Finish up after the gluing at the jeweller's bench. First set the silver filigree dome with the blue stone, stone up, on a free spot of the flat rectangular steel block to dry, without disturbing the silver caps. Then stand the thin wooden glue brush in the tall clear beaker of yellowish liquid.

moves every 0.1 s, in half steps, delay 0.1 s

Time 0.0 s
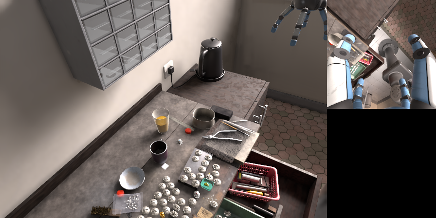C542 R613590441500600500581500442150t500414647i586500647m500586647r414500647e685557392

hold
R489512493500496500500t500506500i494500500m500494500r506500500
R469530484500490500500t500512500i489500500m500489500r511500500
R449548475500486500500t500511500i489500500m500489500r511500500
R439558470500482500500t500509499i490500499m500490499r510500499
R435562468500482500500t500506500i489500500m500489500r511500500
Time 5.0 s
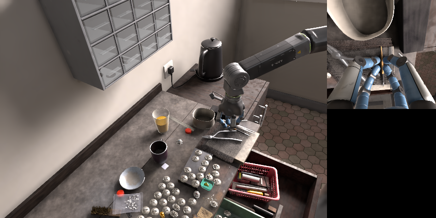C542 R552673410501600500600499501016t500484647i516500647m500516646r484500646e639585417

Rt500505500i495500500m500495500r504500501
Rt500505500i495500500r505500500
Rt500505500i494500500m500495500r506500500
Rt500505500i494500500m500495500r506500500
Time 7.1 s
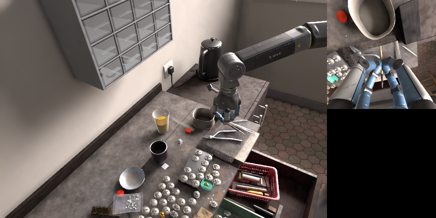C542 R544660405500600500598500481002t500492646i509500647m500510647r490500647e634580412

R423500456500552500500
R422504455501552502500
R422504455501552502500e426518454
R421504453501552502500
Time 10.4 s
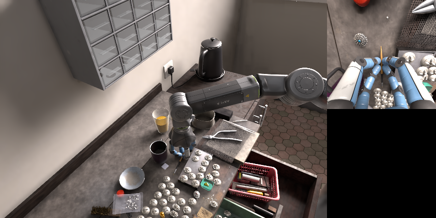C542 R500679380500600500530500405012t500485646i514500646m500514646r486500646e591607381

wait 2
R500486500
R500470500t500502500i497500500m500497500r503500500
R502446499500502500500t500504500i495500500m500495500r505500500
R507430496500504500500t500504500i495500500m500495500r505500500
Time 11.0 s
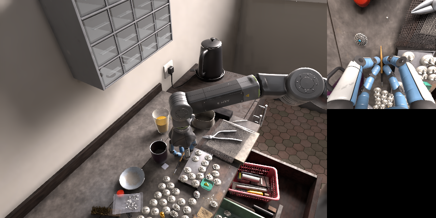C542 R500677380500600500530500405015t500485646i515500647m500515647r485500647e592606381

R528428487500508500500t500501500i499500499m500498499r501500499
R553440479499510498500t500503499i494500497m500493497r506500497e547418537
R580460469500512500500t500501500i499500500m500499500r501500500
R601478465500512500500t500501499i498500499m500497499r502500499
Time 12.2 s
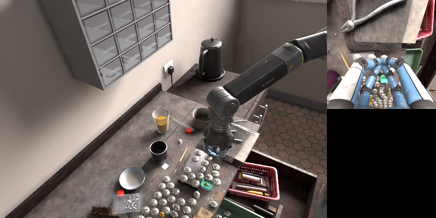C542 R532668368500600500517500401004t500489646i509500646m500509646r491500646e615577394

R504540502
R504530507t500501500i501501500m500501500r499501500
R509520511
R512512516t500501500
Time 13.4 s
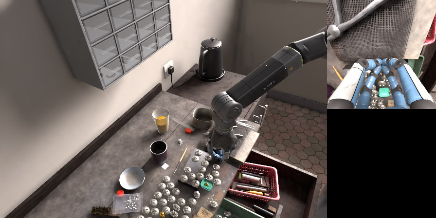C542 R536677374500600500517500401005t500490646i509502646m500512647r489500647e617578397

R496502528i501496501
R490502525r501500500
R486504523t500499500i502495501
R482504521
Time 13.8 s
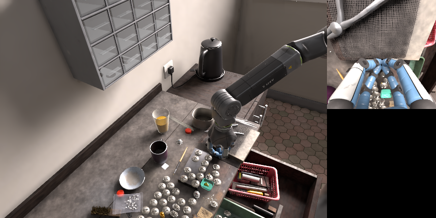C542 R536676377500600500517500401005t500490647i509502646m499512647r489500647e617578398

R481504519
R481504519i503495501
R488502515i503494501
R493502511
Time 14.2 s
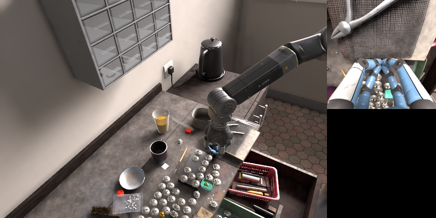C542 R533677379500600500517500401005t500490646i509502646m499512647r489500647e616580399

Ri503494502
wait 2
R503504505i503494501
R506504506
R510504505
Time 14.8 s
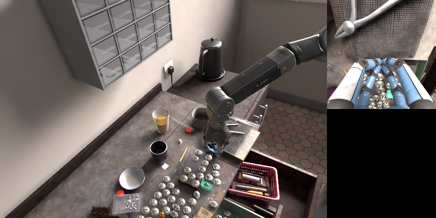C542 R532676380500600500517500401006t500490647i509501647m500512647r489500647e615581399

R513504506
Ri505494502
Rt500501500
hold
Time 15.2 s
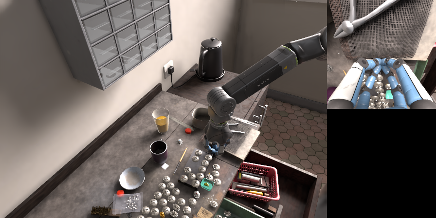C542 R533676380500600500517500401006t500489647i508499646m500511647r489500647e616580399

Ri506496503
Ri507496503
hold
Ri508496503
hold
R502502503i508497503
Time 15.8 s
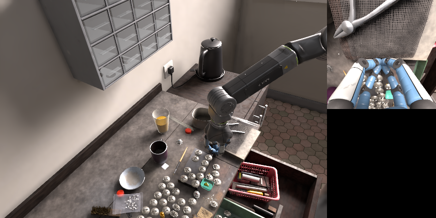C542 R533676380500600500517500401006t500489647i508499646m500511647r489500647e617580399

R496498500i508497503
R485494502i509497503
R467482511
R449470525
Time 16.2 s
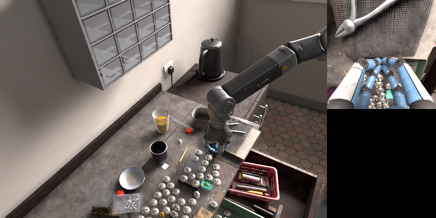C542 R532676380500600500517500401006t500489647i512499647m500511647r489500647e616581399

R435464536
R426464540501500502500i498501500
R416472543502500503500i494503499
R410482545501500506500i494503498
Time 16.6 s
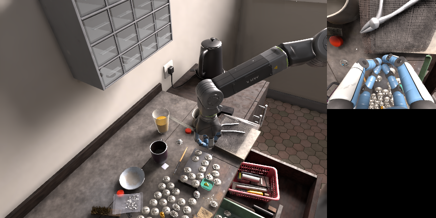C542 R523671386500600500517500401005t500490647i515497649m500511647r489500647e612585398

R404490546503500508500
R401494546504500510500
R406496542
R414498540503500508500
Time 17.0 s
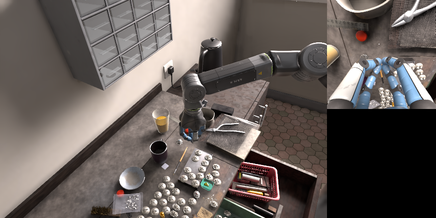C542 R508669392496600501517501401005t500490647i511500647m500511647r489500647e603594394

R432500531
R456500520503500505500
R477500512502500503500
hold
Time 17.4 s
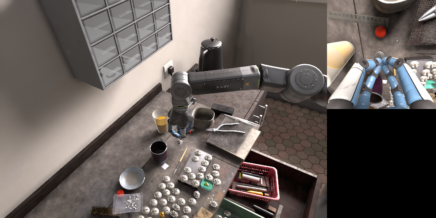C542 R498669397494600502517503401005t500490647i511500647m500511647r489500647e593606384

hold
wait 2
R500502500
R500514500
R500530500
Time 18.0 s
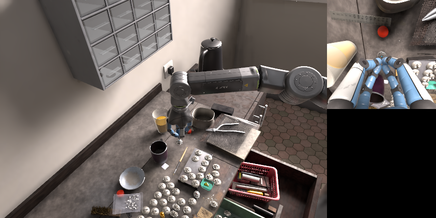C542 R497669398493600502517503401005t500490647i511500647m500511647r489500647e592607383

R500540500
R500542500
R500534500
R500528500499500498500
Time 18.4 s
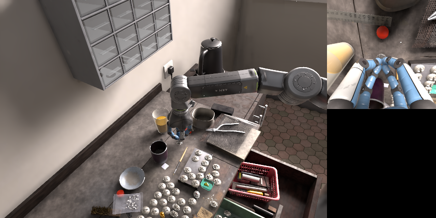C542 R497674398493600502517503401005t500490647i511500647m500511647r489500647e592609384

R500518500
hold
hold
hold
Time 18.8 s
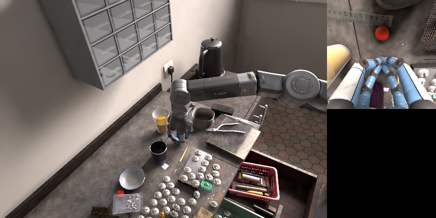C542 R497677398494600501517502401005t500490647i511500647m500511647r489500647e592611384

hold
R511500498501500497500
R523500495499500494500
R532500494498500489500
R535500492498500489500
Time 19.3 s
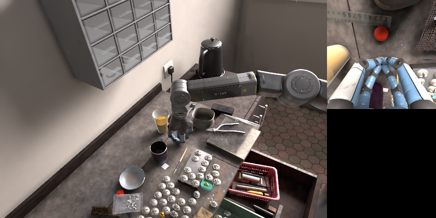C542 R499677397495600502517502401005t500490647i511500647m500511647r489500647e592610385

R537500491497500492500
R537500488
R537500488
R536500487499500498500e531460530
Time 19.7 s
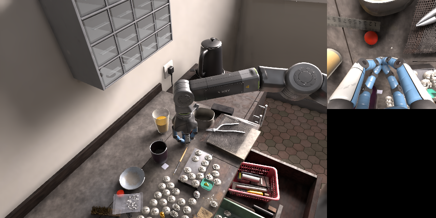C542 R504677396499600500517501401005t500490647i511500647m500511647r489500647e595607389

R537500484
R537500484
R536500482
R536500482
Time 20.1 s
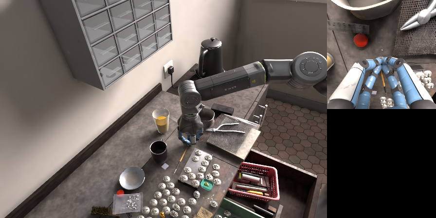C542 R510677394500600500517500401005t500490647i511500647m500511647r489500647e600601394

R535500480
R535500480
R535500480
R534500479
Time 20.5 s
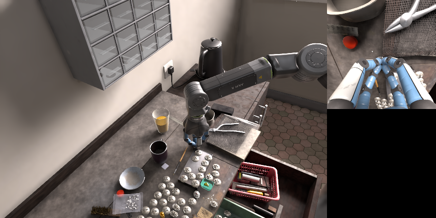C542 R515677391500600500517500401005t500490647i511500647m500511647r489500647e604596397

R532500480
R534500479
R535500480
R535500480
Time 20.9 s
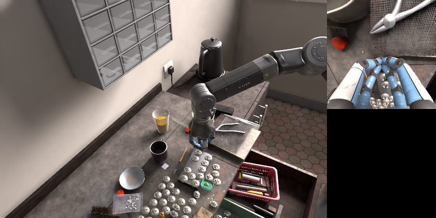C542 R520677388500600500517500401005t500490647i511500647m500511647r489500647e608592399

R535500480e521472503
R535500480
R534500479
R534500479
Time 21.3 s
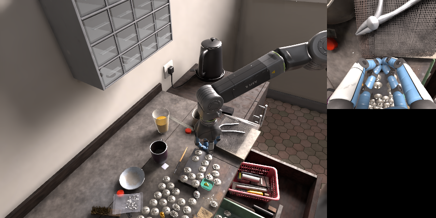C542 R525677385500600500517500401005t500490647i511500647m500511647r489500647e612588400

R534500479
R532500480
R532500480
R530500481
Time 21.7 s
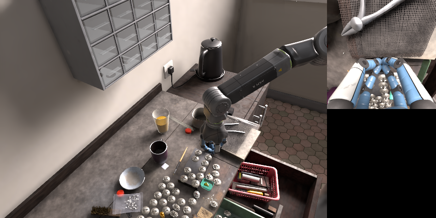C542 R530677381500600500517500401005t500490647i511500647m500511647r489500647e615585401

R528502480i499500500
R526502481
R523502481
R521500480
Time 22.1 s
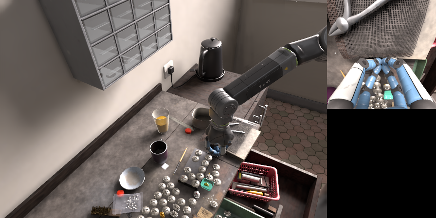C542 R535677378500600500517500401005t500490647i510500647m500511647r489500647e617582401

R517500475
R513500468
R510500463
R509500461i500500499r501500499
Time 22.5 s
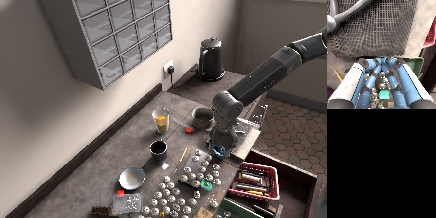C542 R538677375500600500517500401005t500490647i510500647m500511647r489500647e618580401

R509500461
R506500461r501500500
R502500461i499500500
R497500462
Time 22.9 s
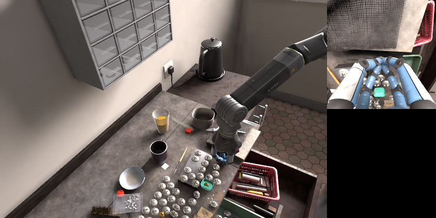C542 R539677369500600500517500401005t500490647i511500647m500511647r489500647e618579399

R497502462
R500502462
R505502464e492490484
R514500465
